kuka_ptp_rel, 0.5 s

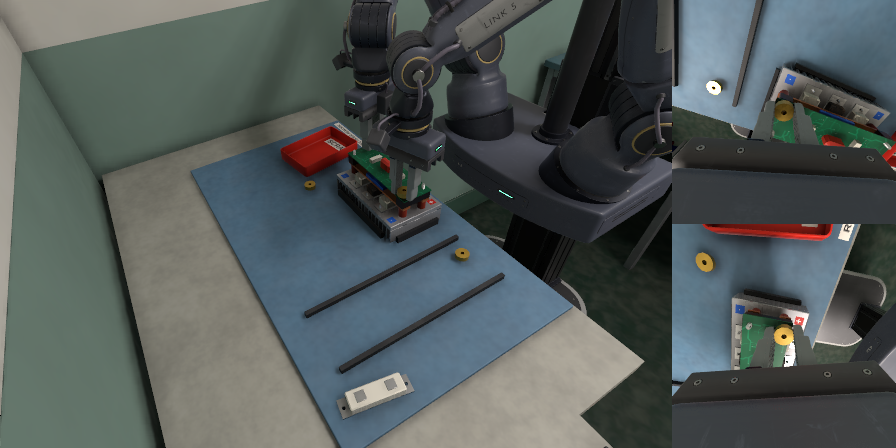R joints 8 23 32 114 -36 60 -61, 388 -138 110, 0 0 -100, -96 -27 0, 22. L joints -44 37 -21 97 -7 57 46, 436 29 110, 0 0 -100, 27 -96 0, 22. Torso joints 453. Base. Camera 804 458 551, -34 -65 -68, -85 52 -6

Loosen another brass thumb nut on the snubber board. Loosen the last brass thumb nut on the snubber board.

R: PTP_REL {A1 9.27, A2 3.08, A3 12.10, A4 0.06, A5 -5.34, A6 3.41, A7 -55.92}
R: GRIP(0.1)
L: PTP_REL {A1 -9.86, A2 3.65, A3 -14.73, A4 0.04, A5 11.66, A6 -0.09, A7 50.89}
L: GRIP(0.1)
